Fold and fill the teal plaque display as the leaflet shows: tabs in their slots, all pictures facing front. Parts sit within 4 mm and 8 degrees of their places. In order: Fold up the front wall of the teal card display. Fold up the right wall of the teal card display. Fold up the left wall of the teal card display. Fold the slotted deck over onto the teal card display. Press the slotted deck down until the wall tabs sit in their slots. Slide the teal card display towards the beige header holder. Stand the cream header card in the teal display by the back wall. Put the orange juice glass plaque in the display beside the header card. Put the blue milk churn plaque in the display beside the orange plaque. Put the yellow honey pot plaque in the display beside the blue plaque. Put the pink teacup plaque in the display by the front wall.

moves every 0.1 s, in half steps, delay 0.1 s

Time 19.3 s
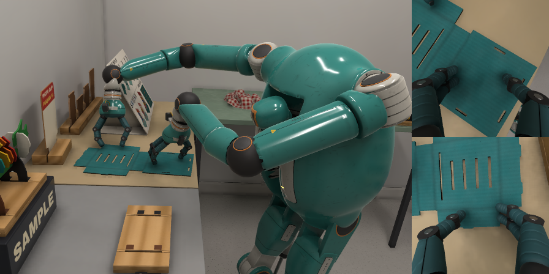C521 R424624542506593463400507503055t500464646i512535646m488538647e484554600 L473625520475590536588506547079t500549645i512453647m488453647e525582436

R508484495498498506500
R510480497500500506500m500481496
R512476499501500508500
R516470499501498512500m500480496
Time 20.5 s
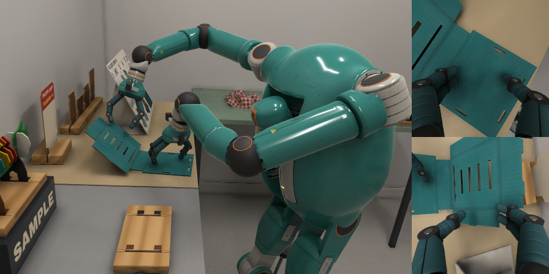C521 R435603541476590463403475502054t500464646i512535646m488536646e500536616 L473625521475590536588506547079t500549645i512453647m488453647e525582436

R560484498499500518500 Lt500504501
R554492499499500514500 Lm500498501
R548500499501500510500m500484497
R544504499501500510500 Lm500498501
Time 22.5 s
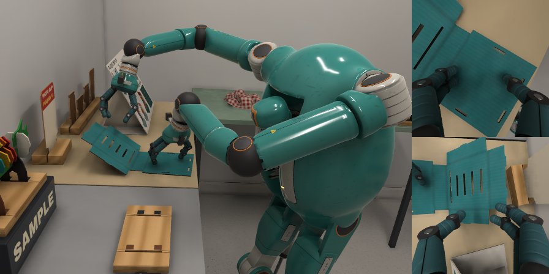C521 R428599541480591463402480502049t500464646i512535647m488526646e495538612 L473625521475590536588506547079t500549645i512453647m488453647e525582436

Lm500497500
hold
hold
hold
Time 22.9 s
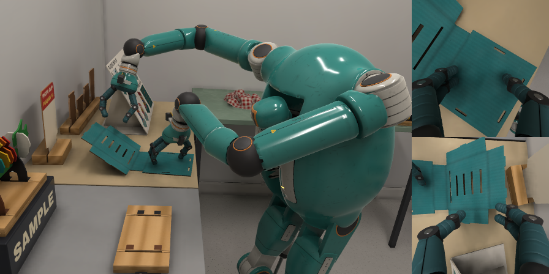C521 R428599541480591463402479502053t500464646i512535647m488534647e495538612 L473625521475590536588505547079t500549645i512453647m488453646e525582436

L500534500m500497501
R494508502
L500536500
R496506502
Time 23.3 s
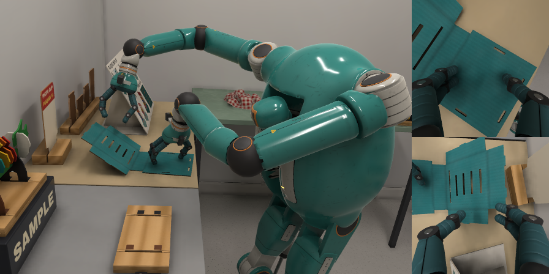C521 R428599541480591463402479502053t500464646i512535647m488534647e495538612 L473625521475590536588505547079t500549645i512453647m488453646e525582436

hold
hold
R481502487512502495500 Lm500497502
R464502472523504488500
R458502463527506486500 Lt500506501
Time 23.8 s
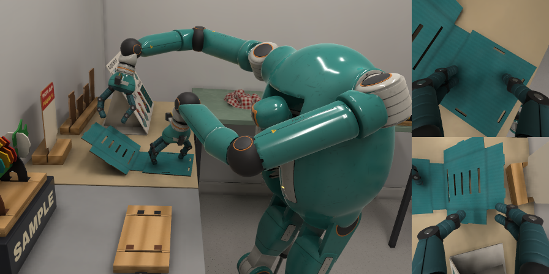C521 R426599539482593468402482502053t500464646i512535647m488534647e493539610 L473625521475590536588505547079t500548645i512453647m488452646e525582436

R458504467527506488500
R458520477521502491500
R459538489512502495500
R468540498
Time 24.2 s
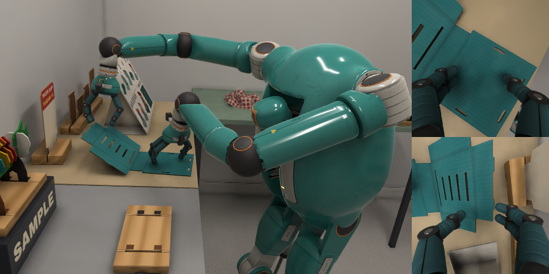C521 R417602533489598485401489502053t500464646i512535647m488534647e480544593 L473625521475590536588506547079t500549646i512453647m488453647e525582436

R482530501502500500500 Lm500496501
R506526502
R524524500500500502500
R522516503499500510500
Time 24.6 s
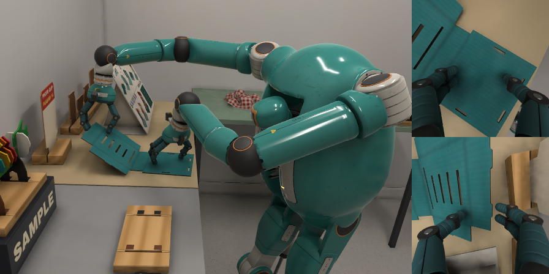C521 R416608533489599487401489503053t500464646i512535647m488534647e478547590 L473625521475590536588506547079t500549646i512453647m488453647e525582436

R514506501499500516500
R508500501501500520500 Lt500505500
R506502502501500520500 Lm500496500
R502510502501500520500
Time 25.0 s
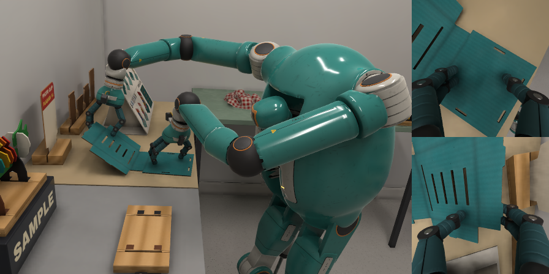C521 R419609533476596487403477502053t500464646i512535647m488534647e481546596 L473625521475590536588506547079t500549646i512453647m488453647e525582436

R496520500499500518500i500499500
R492532503499500510500
R490544503500500504500i500496499
R494560500502500498500
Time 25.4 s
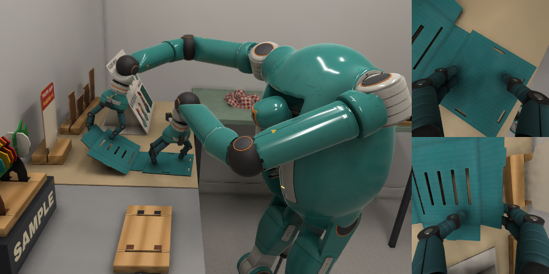C521 R419612533467593487406467503053t500466645i512538647m488535647e484547599 L473625521475590536588505547079t500548645i512453647m488452646e525582436

R500566502499498492500t500497501i500495499
R512554501499498492500t500493501i500494499 Lt500505501
R524538500499500492500t500491502m500499500
R536522500499500488500t500488502i500494499 Lm500496502
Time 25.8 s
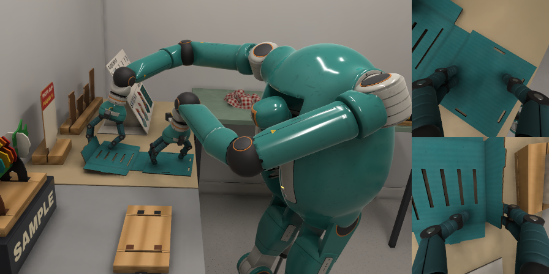C521 R419622533471595487404471503047t500473644i512537647m488536647e482551598 L473625521475590536588505547079t500549645i512453647m488452646e525582436

R538512500499500480500t500487502i500493499m500497500
R536508500500500472500t500488502i500492499
R532510500500500464500t500491501i500491499m500494499
R526514500499500460500t500506499i500494499m500494499
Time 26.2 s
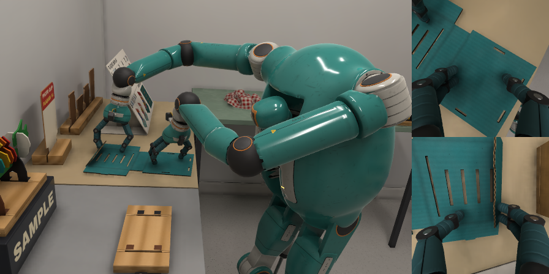C521 R427623533486598486401487503062t500460646i512537647m488540647e482552597 L473625521475590536588506547079t500548645i512453647m488452647e525582436

R520516501497498460500t500511498i500495499
R514518499498498472500t500512498
Rt500508499m500489500
Rt500505499i500498500m500487500
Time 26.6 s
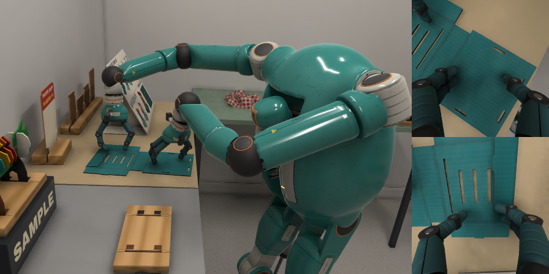C521 R430624533505599486400506503053t500469645i512532646m488545646e480554592 L473625521475590536588506547079t500548646i512453647m488452647e525582436

R504514500t500495501i500502501m500489501
R496504500499500490500t500493501m500487500
R488492501m500485500 Lt500506501
R484492501498500502500m500485499
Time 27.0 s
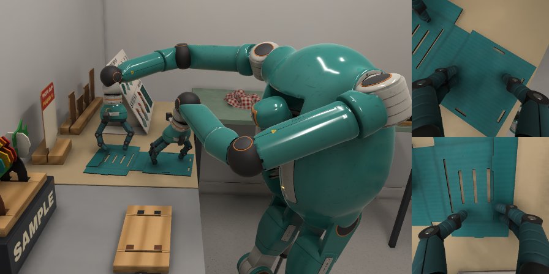C521 R429623533507599486400508503053t500466645i512533647m488540647e479554591 L473625521475590536588506547079t500548646i512453647m488452647e525582436

R482498501499500516500m500489500 Lm500497500
R484506501501500522500m500492500
R480502503501500522500 Lt500506500
R464478502499500520500m500498500e502480506
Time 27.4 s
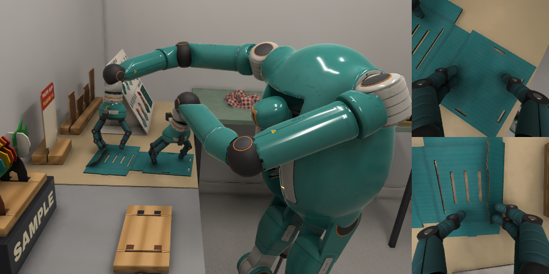C521 R425622533495599486400495503050t500465645i512534647m488528646e480553593 L473625521475590537588505547079t500548646i512453647m488452646e525582436

R452454503499500516500m500501500
R464462502m500504500
R486490501500500502500m500506500
Rm500506500 Lm500496501
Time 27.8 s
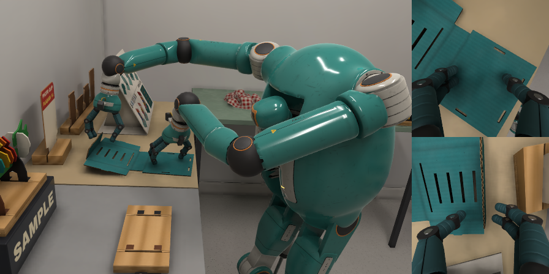C521 R418615533485598486401485503050t500465645i512534647m488529646e480549593 L473625521475590537588505547079t500549645i512453647m488453646e525582436

hold
hold
hold
hold
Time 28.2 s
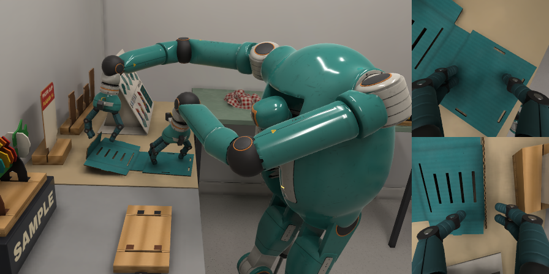C521 R418615533485598486401485503052t500465645i512534647m488534646e480549593 L473625521475590537588505547079t500549645i512453647m488452646e525582436

R482502501500500496500
R464502502 Lm500496502
R460502503500500496500
R466504502500500496500
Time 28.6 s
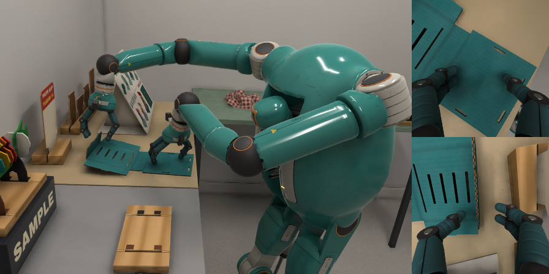C521 R414614533487598486401487503052t500465645i512534647m488534646e478549590 L473625521475590536588505547079t500549645i512453647m488453646e525582436

R476502502 L500536500t500505500
R486502503
R492504503
Lt500505501
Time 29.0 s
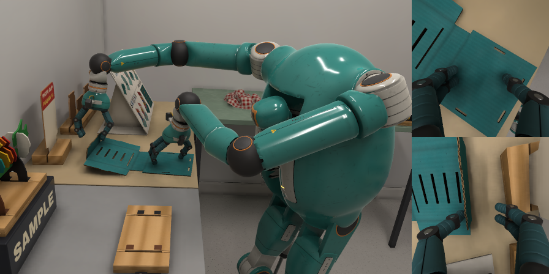C521 R410614533488598486401488503052t500465645i512534647m488534646e476550586 L473625521474590536588506547079t500549645i512453647m488453647e525582436

R504504500 Lm500496501
R512506501
R508506501 Lt500505501
R502504502 Lm500496500
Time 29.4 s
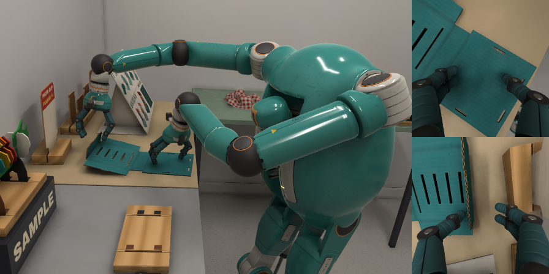C521 R411615533488598486401488503052t500465645i512534647m488534646e477550587 L473625521475590536588506547079t500548645i512453647m488452647e525582436

R498502502500500498500
hold
R496504500
hold
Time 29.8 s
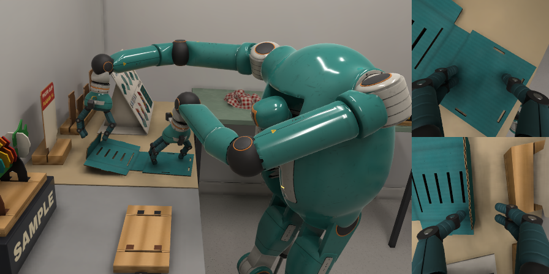C521 R412615533488598486401489503052t500465645i512534647m488534646e477550588 L473625521475590536588505547079t500548646i512453647m488452646e525582436

hold
hold
R504472502498504498500
R512448505496508494500
R513460509494518492500 Lm500497501
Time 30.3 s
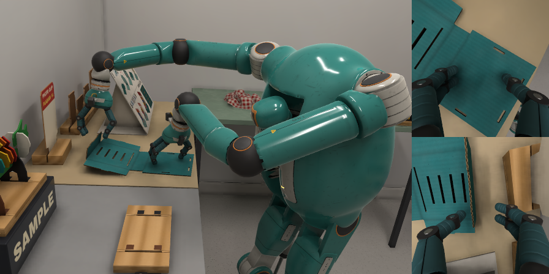C521 R413610533489598485401489505052t500465645i512534647m488534646e477549588 L473625521475590537588505547079t500548646i512453647m488452646e525582436

R511490511491530491500
R507504514489534491500 Lt500506500
R505506512487534491500
R505504514487534491500
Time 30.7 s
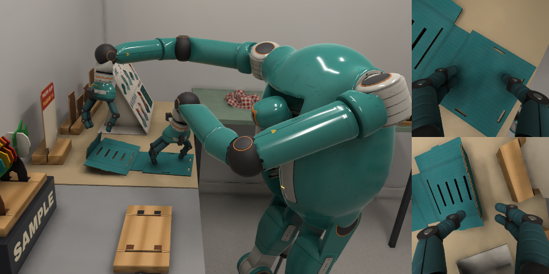C521 R415607535491598481404497526052t500465645i512534647m488534646e479547592 L473625521475590537588505547079t500548645i512453647m488452646e525582436

R507504514487534491500
R507504514489534491500
R507504512489534491500
R507504512487536491500
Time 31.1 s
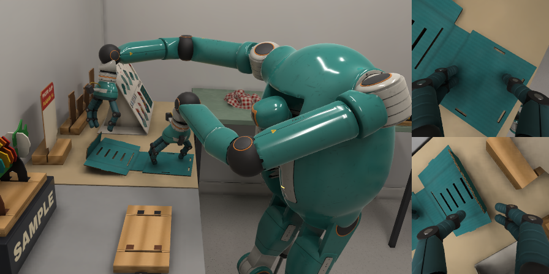C521 R417607538492596475414506550052t500465645i512534647m488534646e482547596 L473625521475590536588505547079t500548645i512453647m488452646e525582436

R507506514487536491500 Lm500497502
R507504514489534491500
R507504514489534491500
R507504512487534491500 Lt500505501
